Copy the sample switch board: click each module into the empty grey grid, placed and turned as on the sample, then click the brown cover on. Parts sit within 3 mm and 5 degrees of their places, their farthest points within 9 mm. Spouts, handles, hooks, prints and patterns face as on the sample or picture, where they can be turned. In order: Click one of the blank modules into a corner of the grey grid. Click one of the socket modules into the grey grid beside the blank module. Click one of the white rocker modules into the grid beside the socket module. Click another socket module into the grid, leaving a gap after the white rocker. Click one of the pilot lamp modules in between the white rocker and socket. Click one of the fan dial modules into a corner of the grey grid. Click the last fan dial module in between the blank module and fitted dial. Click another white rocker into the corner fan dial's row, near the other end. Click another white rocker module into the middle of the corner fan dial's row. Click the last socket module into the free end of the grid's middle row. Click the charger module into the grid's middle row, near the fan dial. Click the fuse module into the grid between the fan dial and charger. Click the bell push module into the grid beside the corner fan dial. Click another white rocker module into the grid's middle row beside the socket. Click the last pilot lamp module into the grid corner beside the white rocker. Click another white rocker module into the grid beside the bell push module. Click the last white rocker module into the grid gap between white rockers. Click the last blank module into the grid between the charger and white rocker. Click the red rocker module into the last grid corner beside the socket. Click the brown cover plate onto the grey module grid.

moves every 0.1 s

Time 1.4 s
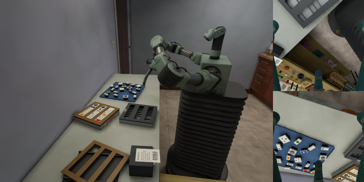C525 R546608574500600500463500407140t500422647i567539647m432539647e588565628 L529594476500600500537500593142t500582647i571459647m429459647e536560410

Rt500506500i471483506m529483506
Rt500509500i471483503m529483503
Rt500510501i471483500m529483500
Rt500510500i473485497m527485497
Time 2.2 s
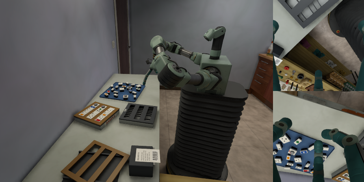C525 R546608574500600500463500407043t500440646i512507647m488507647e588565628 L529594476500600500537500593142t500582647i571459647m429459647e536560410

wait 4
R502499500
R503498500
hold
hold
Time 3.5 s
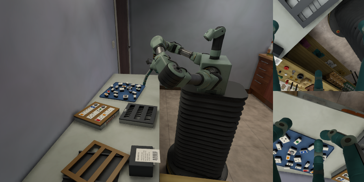C525 R546608573500600500464500407040t500440647i510506647m490506647e587565628 L529594475500600500536500593142t500582647i571459647m429459647e537560410

B502493526
B502491535
B504489544
B504487552
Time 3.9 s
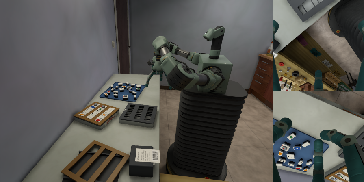C525 R540608568500600500473500404040t500440647i510506647m490506647e576565626 L533594468500600500527500596142t500582647i571459647m429459647e547560404

B505484559
B505483565
B506482571
B507481576
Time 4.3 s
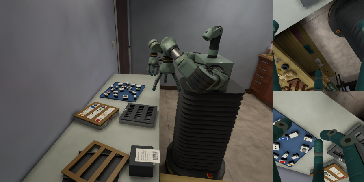C525 R531608556500600500491500400040t500440647i510506647m490506647e556565620 L542594457500600500509500600142t500582647i571459647m429459647e568560397

B507480580
B507479583
B507478585
B508478586
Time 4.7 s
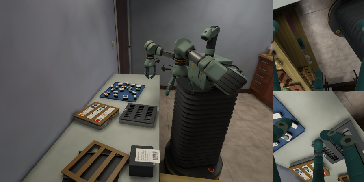C525 R523608539500600500515500401040t500440647i510506647m490506647e532565607 L557594445500600500485500599142t500582647i571459647m429459647e596560393

B508478586
B507478585
B507479583
B507480580
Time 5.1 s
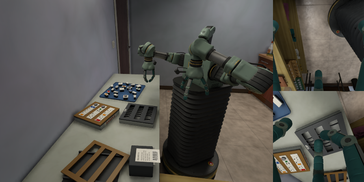C525 R518608520500600500538500408040t500440647i510506647m490506647e511565587 L574594437500600500462500592142t500582647i571459647m429459647e625560395

B507481576
B506482571
B505483565
B504485558
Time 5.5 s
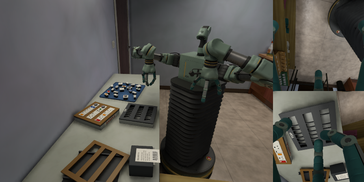C525 R519608503500600500557500418040t500440647i510506647m490506647e497565567 L591594433500600500443500582142t500582647i571459647m429459647e649560403

B504487551
B504489543
B503491535
B502493526
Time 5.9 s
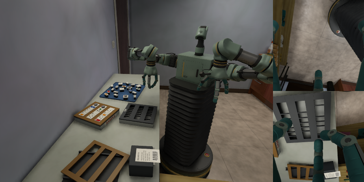C525 R520608492500600500567500426040t500440647i510506647m490506647e491565554 L601594433500600500433500574142t500582647i571459647m429459647e663560411

B501496517
hold
hold
hold
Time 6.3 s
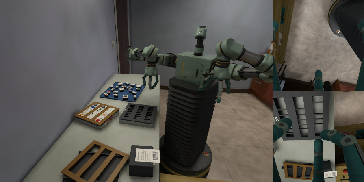C525 R521608490500600500569500428040t500440647i510506647m490506647e490565550 L603594433500600500431500572142t500582647i571459647m429459647e666560413

R500499501
hold
hold
hold
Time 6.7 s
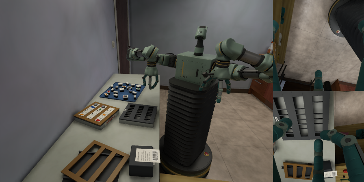C525 R521608490500600500569500428040t500440647i510506647m490506647e490565551 L603594433500600500431500572142t500582647i571459647m429459647e666560412

hold
R492502513500502500500
R483505526500504500500
R471510542500506500500
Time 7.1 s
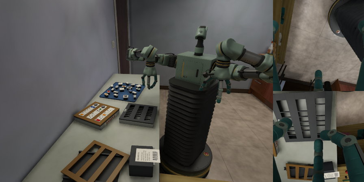C525 R518609494500600500567500426040t500440647i510506647m490506647e489566554 L604594433500600500431500572142t500582647i571459647m429459647e666560412

R464513553500508500500
R459515559500509500500
R458515561500509500500
R458515561500509500500
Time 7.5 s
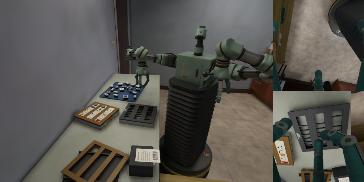C525 R505614512500600500560500420040t500440647i510506647m490506647e485570574 L603594433500600500431500572142t500582647i571459647m429459647e666560412

R458515561500509500500
R458515561500509500500
R458515561500509501500
R458515562501509501500
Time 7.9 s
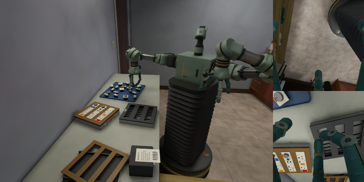C525 R491619530500600500552499414040t500440647i510506647m490506647e486574597 L603594433500600500431500572142t500582647i571459647m429459647e666560412

R458515562501510501500
R458515562501510500500
R458515561500510500500
R458515561500509500500
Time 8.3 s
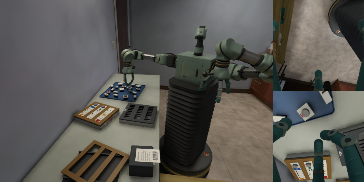C525 R477625550501600500542500409040t500440647i510506647m490506647e492578615 L603594433500600500431500572142t500582647i571459647m429459647e666560412

R458515561500509501500
R458515561500509501500
R458515561501509501500
R459515561501510501500
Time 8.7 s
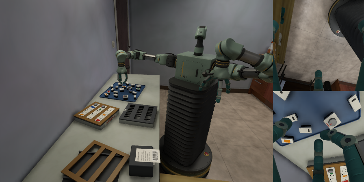C525 R462630568501600500533499406040t500440647i510506647m490506647e498582627 L603594434500600500431500572142t500582647i571459647m429459647e665560412

R459515561501510501500
R458514561500510501500
R458514561500509500500
R458514561500509500500
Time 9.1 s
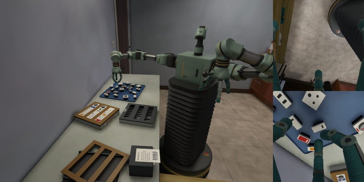C525 R448635588501600499523499403040t500440647i510506647m490506647e502583632 L603594434500600500431500572142t500582647i571459647m429459647e665560412

R459515560501509501500
R460517560501509501500
R461518557501509501500
R469520546501507501500
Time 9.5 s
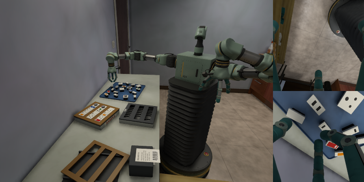C525 R434641606501600500513500401040t500440647i510506647m490506647e501584631 L603594434500600500431500572142t500582647i571459647m429459647e665560412

R478519533500505501500
R488514519500503501500
hold
hold
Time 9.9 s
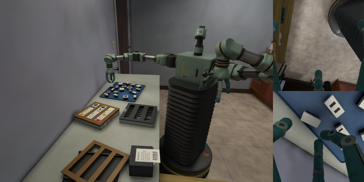C525 R430646613500600499509499400040t500440647i510506647m490506647e499585628 L603594434500600500431500572142t500582647i571459647m429459647e666560412

hold
hold
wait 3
R503498498
hold
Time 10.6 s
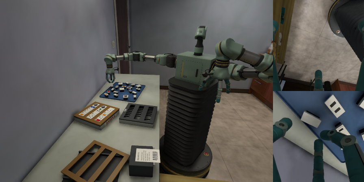C525 R430646612500600500509500400040t500440647i510506647m490506647e499585628 L603594434500600500431500572142t500582647i571459647m429459647e665560412

hold
hold
hold
R503508499500499500500
R504518498
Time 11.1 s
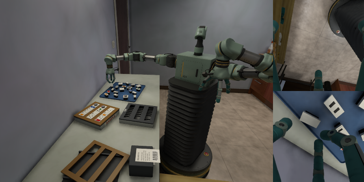C525 R430647612500600500510500400040t500440647i510506647m490506647e499586628 L603594434500600500431500572142t500582647i571459647m429459647e665560412

R505526498501498500500
R505528498
R504525499e498504498
R503521499e497502497
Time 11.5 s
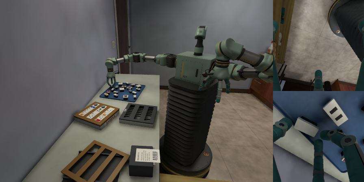C525 R431656612500600501511501401040t500440647i510506647m490506647e499588629 L603594434500600500431500572142t500582647i571459647m429459647e665560412

R502513500
hold
hold
hold
hold
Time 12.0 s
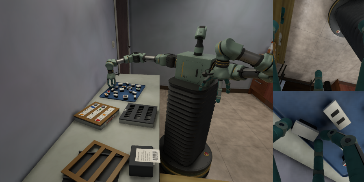C525 R431659612500600501511501401040t500440647i510506647m490506647e499588628 L603594434500600500431500572142t500582647i571459647m429459647e666560412

Rt500521500i488493493m512493493
hold
Rt500519500i489494493m511494493
Rt500523497i488491491m512491491
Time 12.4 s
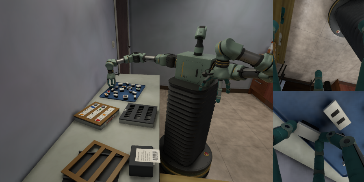C525 R431659612500600501511501401029t500450648i506506645m494506645e499588628 L603594434500600500431500572142t500582647i571459647m429459647e665560412

Rt500524496
hold
hold
Ri489489491m511489491
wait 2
R501485500
